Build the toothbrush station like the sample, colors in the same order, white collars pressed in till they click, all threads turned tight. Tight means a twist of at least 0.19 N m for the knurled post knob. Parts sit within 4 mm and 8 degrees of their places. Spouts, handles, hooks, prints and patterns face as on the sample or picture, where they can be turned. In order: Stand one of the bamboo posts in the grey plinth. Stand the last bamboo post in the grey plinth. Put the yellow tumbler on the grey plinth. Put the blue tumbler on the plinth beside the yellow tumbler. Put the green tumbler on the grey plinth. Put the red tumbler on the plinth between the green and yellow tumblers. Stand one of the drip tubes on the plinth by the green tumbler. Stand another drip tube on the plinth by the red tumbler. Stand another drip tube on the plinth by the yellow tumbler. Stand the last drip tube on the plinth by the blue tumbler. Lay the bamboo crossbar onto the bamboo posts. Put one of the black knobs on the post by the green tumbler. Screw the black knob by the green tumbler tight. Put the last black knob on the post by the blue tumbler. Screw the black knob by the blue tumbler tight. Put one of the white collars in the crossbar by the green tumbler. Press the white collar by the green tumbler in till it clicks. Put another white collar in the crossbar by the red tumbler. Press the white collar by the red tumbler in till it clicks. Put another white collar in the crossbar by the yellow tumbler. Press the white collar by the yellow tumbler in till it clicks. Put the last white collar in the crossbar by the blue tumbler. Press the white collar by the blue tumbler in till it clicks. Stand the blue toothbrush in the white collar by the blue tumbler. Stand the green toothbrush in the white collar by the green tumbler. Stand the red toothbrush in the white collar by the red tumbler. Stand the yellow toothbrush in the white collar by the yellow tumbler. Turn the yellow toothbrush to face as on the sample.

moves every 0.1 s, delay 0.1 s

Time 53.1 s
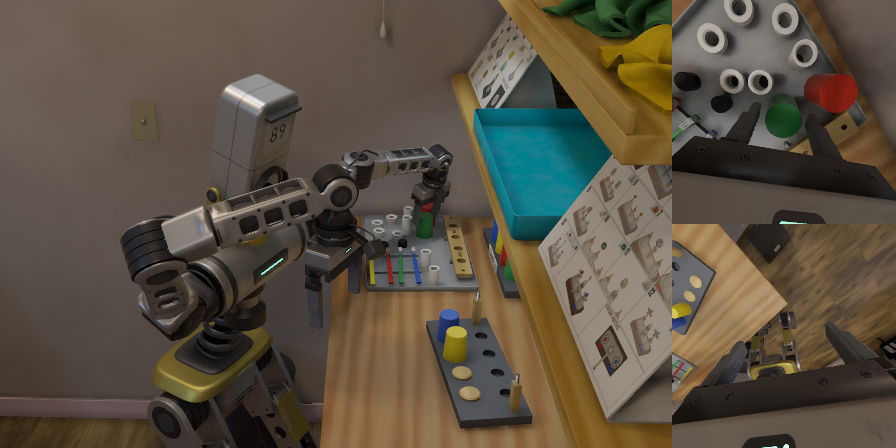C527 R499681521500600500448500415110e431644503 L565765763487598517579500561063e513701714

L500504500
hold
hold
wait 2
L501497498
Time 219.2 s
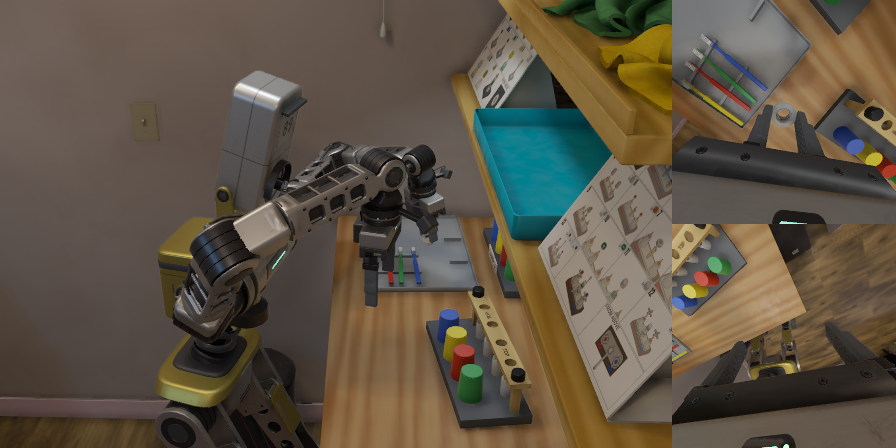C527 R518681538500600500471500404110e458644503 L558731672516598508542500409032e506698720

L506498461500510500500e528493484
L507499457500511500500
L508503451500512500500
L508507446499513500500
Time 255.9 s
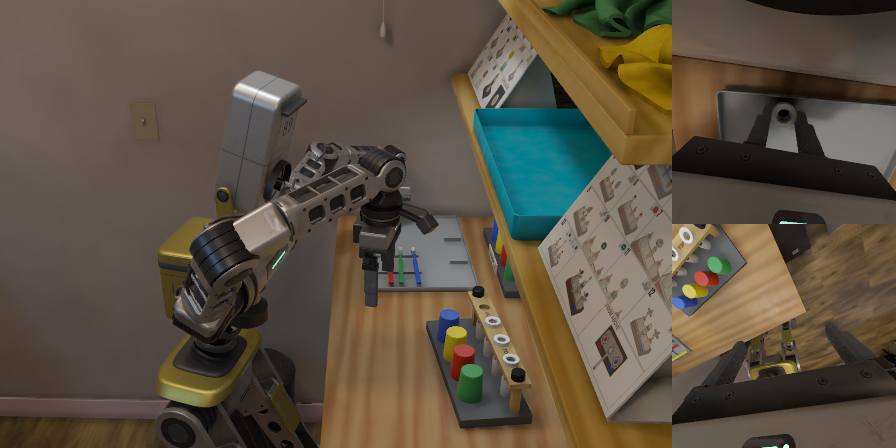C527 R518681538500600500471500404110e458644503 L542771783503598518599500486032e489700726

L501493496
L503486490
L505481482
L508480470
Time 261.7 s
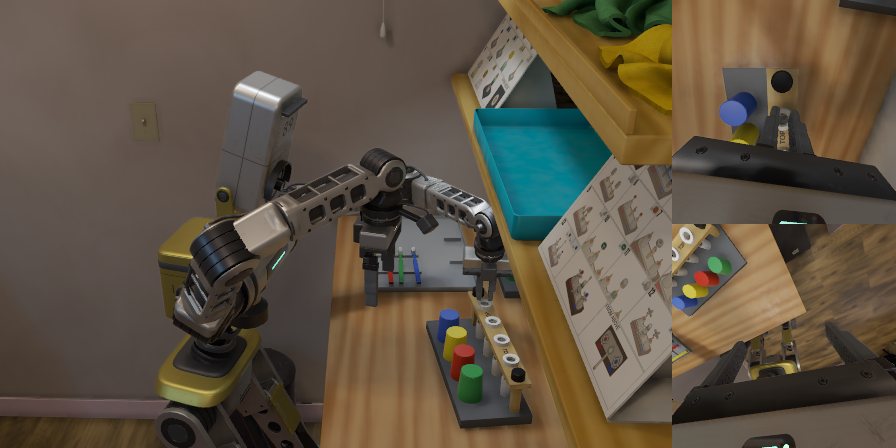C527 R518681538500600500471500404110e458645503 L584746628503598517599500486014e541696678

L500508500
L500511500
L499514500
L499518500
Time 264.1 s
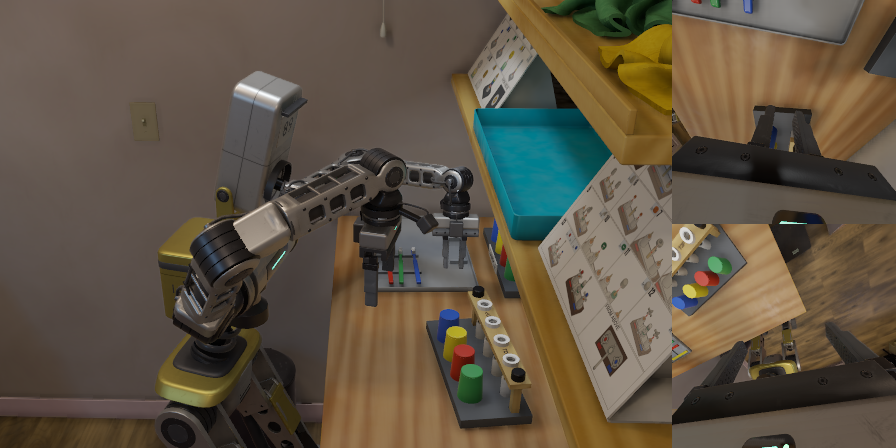C527 R518681538500600500471500404110e458645503 L569747669498596471600500492026e507701719

L479509549483498501500
L479509550484498501500
L480509550484498501500
L481510549484498500500
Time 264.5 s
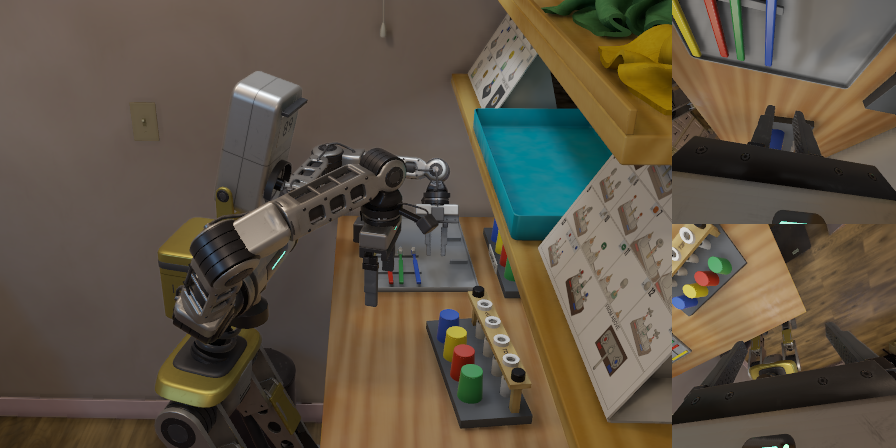C527 R518681538500600500471500404110e458645503 L562750691497586448600501496026e491700726

L482512548484498500500
L484513546485498500500
L487515538488499500500
L490518529491499500500
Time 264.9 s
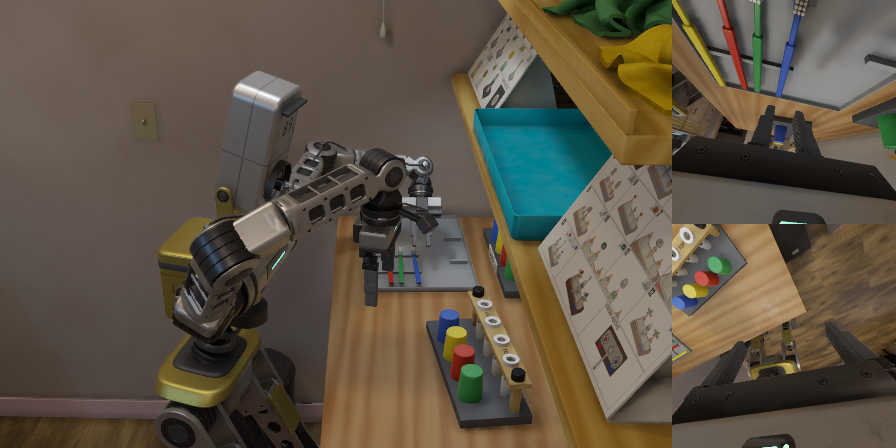C527 R518681538500600500471500404110e458645503 L555756710499572431600501499026e489700726

L494520519495500500500
L497520511497500500500
L499514504
L499507501
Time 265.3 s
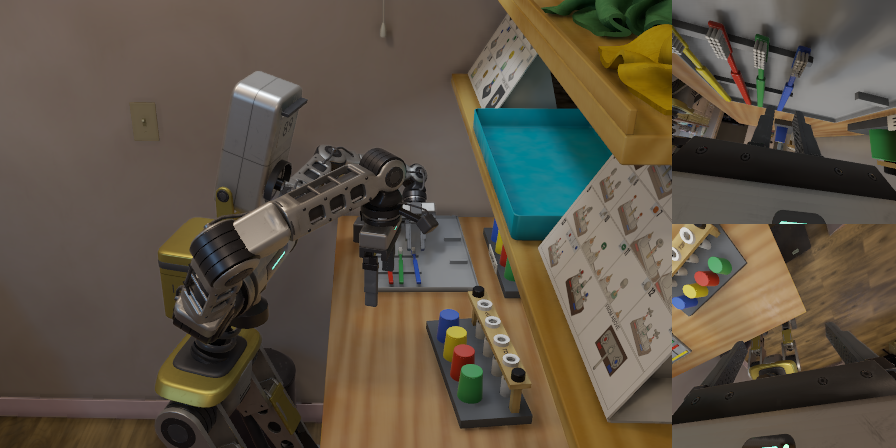C527 R518681538500600500471500404110e458645503 L554763716499568427600501499026e494702725

hold
hold
hold
L500507499
L500515499
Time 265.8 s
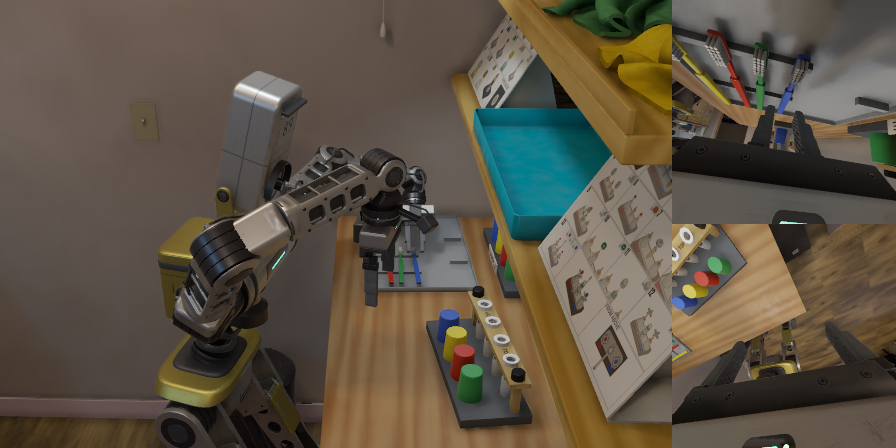C527 R518681538500600500471500404110e458645503 L554764716499568427600501499026e494702725

L500519499
L500518499
L500513500
L500506500500500500482
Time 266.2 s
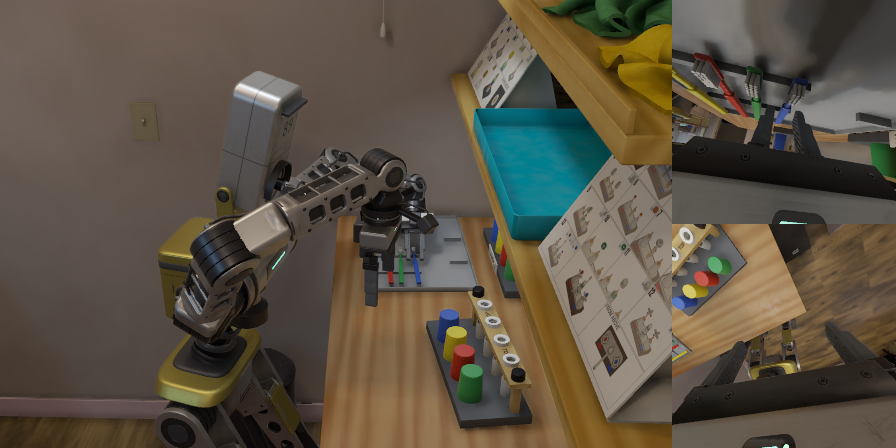C527 R518681538500600500471500404110e458645503 L554771716499568427600501499026e497704724

hold
L500501500
hold
hold
L500501500500500500496
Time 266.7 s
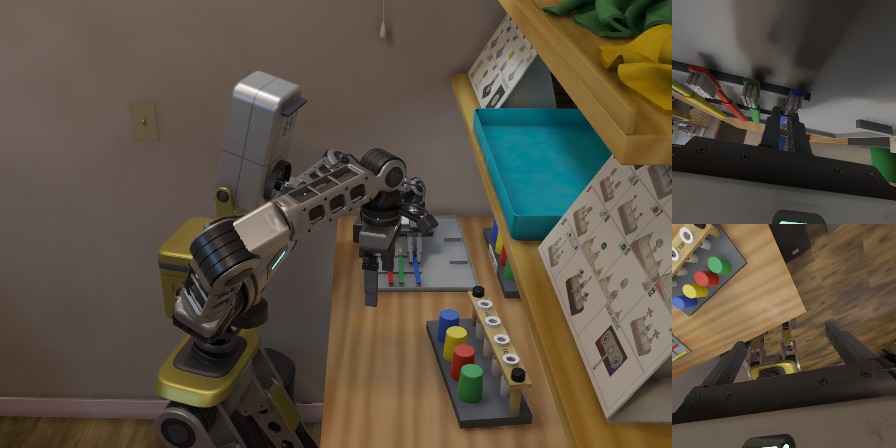C527 R518681538500600500471500404110e458645503 L554772716499568427600501499011e498704723

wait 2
L500496500
L501491498501501500500
L501485494503503500500
L502481489505505500500
L503479483508508499500
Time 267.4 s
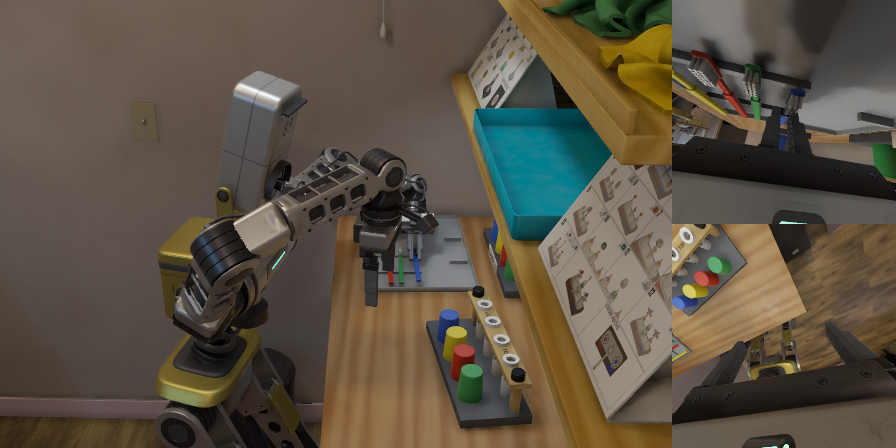C527 R518681538500600500471500404110e458645503 L554768714497570429600501496011e494702725

L504479478511511499500
L505479475513512499500
L506479473514513498500
L507480473514514497500
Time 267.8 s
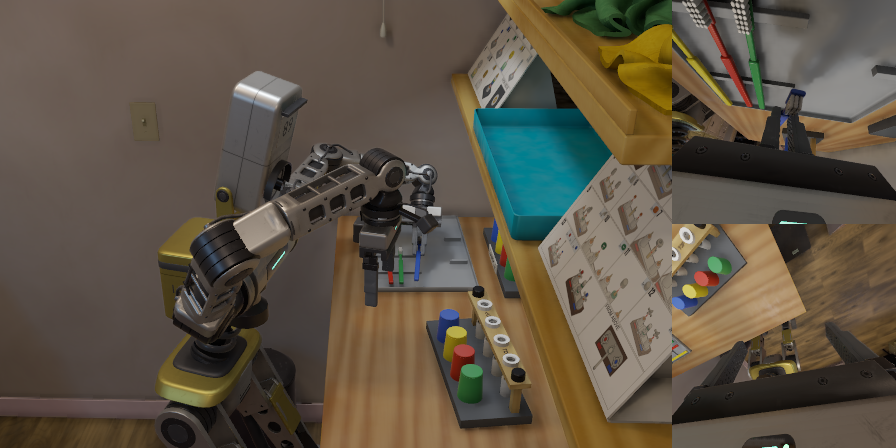C527 R518681538500600500471500404110e458645503 L555759704488581443598501481011e492700726

L507481473513514496500
L507482472513514496500
L507482472513514496500
L508482472513513495500
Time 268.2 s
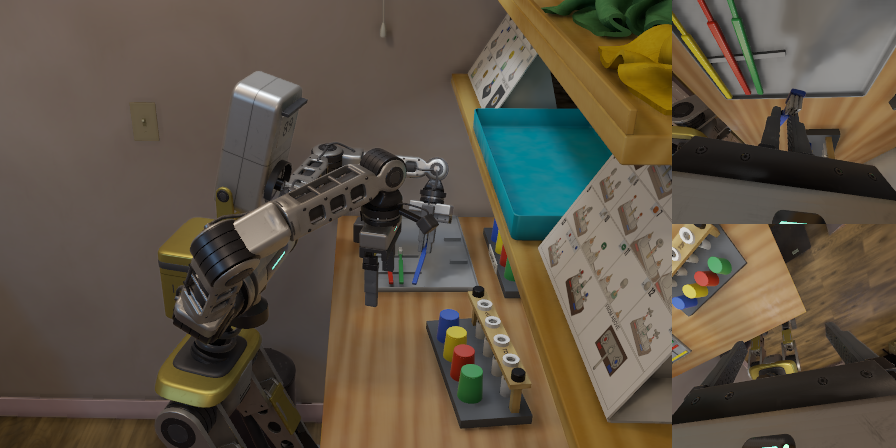C527 R518681538500600500471500404110e458645503 L558751693484592464592500461011e496700724

L509481473513513494500
L509481473512514493500e520498492
Re500498499 L509482473512514493500e521495491
L509482475511513493500
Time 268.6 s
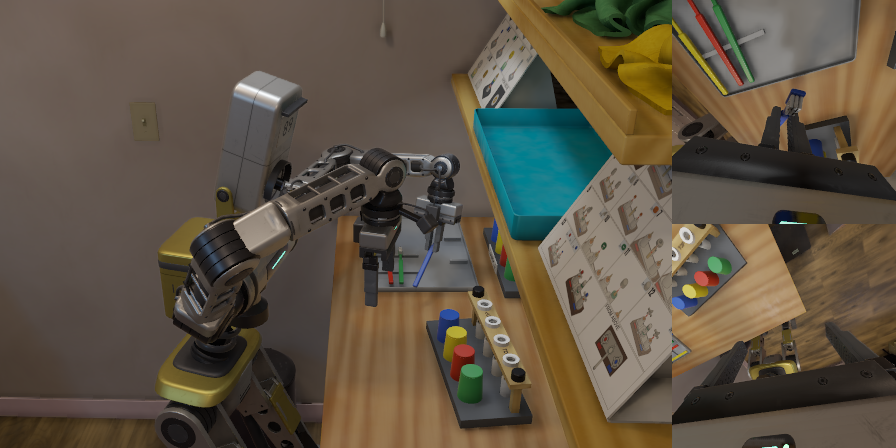C527 R518681538500600500471500404110e458644503 L561743681489598484582500443011e504700721

L510482476510512492500
L510483477509511492500
L510482477509511492500
L511480475509512491500
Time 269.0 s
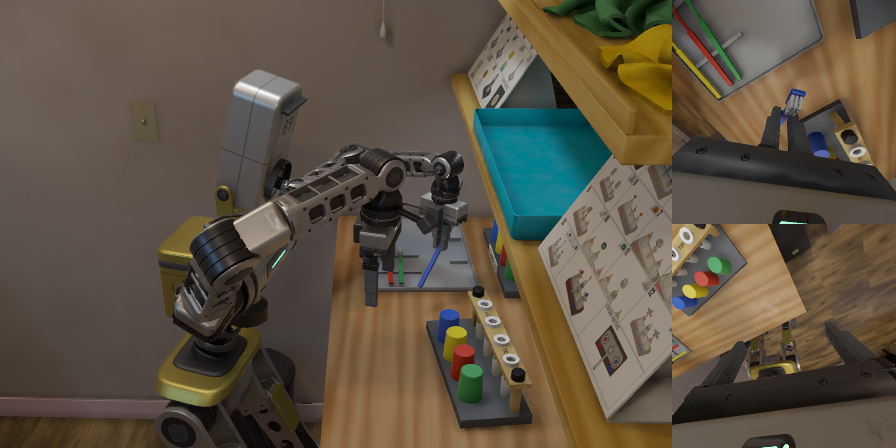C527 R518681538500600500471500404110e458644503 L565735671500600500571500430011e513698715

L513479473509513490500
L514479472509514489500e522488482
L514479472509514489500e521487481
L514479472508514488500
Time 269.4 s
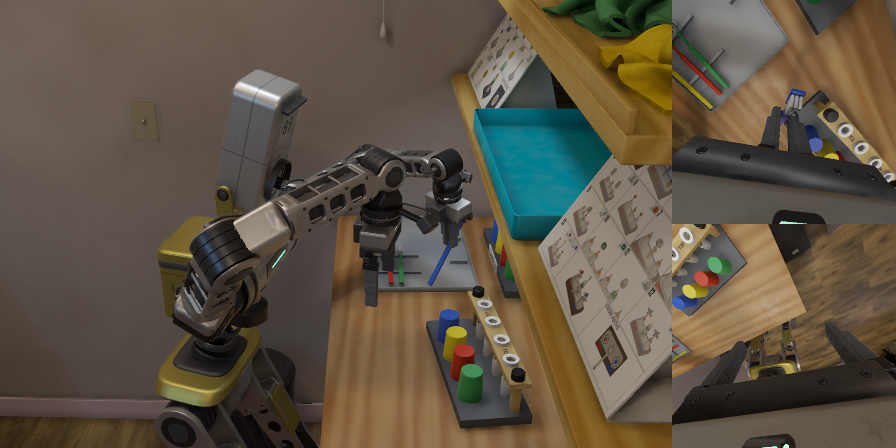C527 R518681538500600500471500404110e458644503 L571725657519597513554500416011e522694708

L515481471507514488500
L515482470507514487500
L515483470506513487500
L515485470505513486500
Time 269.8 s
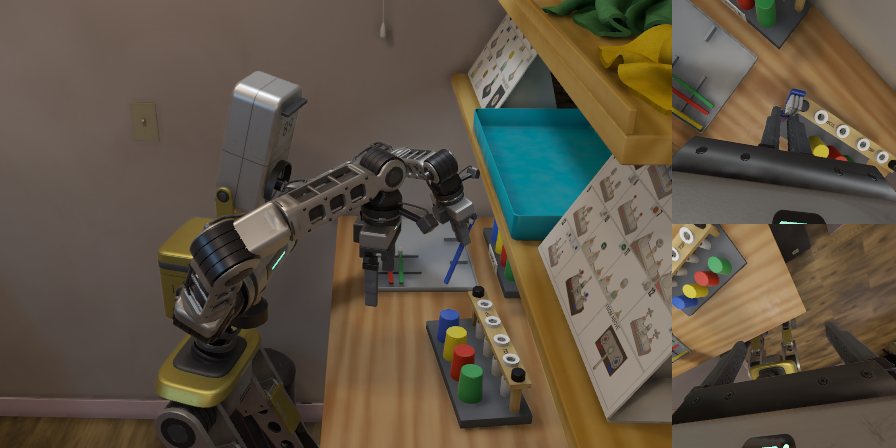C527 R518681538500600500471500404110e458645503 L576718646537591516538500408011e529690699

L515487470505514486500
L515491471504514487500
L514495472503513487500
L512502476502511489500
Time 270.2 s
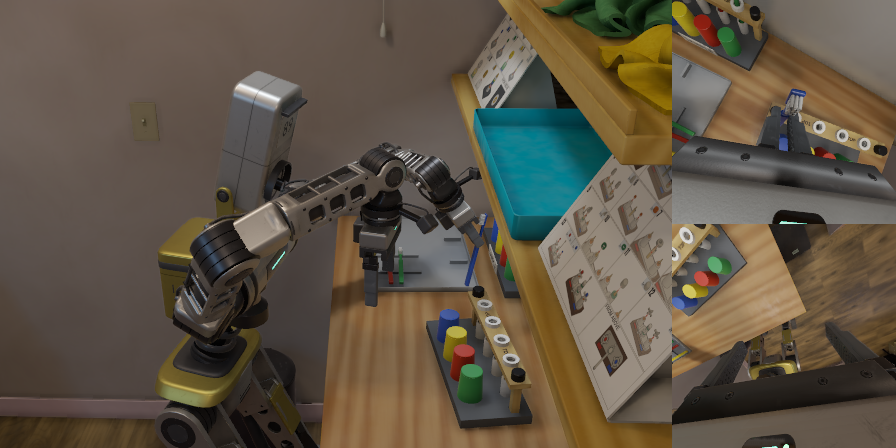C527 R518681538500600500471500404110e458645503 L582713633557581511519500402011e533689694

L509508481502508491500
L505512488501505495500
L502511495500502498500
L501506499
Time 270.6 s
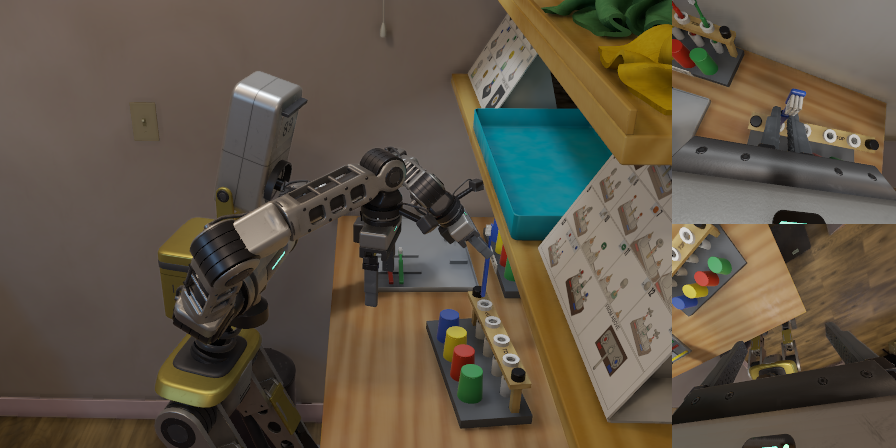C527 R518681538500600500471500404110e458645503 L585717626567574506509500400011e534691692

hold
L500500500500500500500
hold
L500501500
L501504499
L502507499501500501500
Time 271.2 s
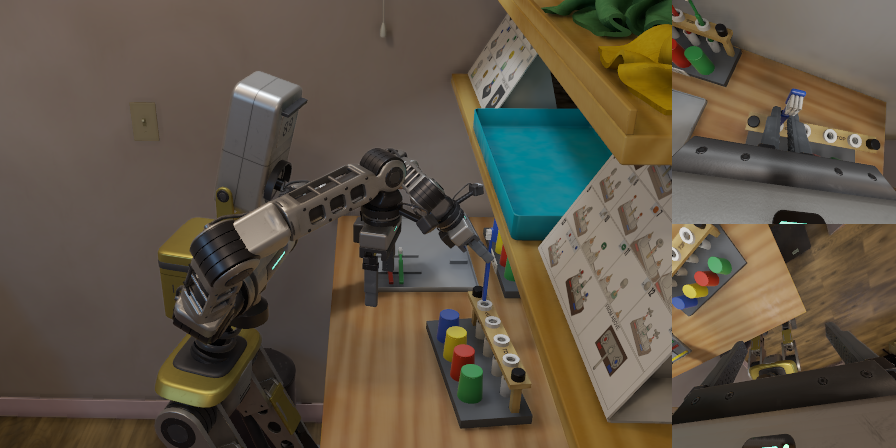C527 R518681538500600500471500404110e458645503 L585718626567574506509500400011e534692692

L501509499
L500508500
L500505500
hold
